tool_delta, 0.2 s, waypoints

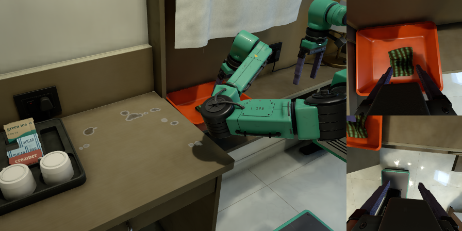R 461 464 930, 0 100 0, 85 0 52, 80. L 182 542 966, -20 94 28, 87 3 49, 65. Camera 644, 0 56 83, 100 0 0

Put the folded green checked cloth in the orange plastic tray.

R500499500500500500500 L504471452498500500507
